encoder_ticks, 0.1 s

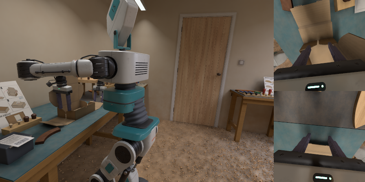R joints 71 48 -83 71 93 -76 102, 529 -306 15, -4 22 -97, -99 -15 0, 70. L joints 85 33 -93 97 86 -79 159, 471 108 83, 2 -10 -99, 100 9 1, 71. Torso joints 312. Base. Camera -419 777 434, 43 -88 -20, -89 -45 5
2856,2596,1104,2855,3109,1179,3203,70,3011,2425,989,3153,3031,1149,3861,71,312,0,0,2048

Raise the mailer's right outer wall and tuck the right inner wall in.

2835,2596,1134,2821,3167,1178,3152,70,3000,2421,979,3150,3024,1157,3861,72,312,0,0,2048
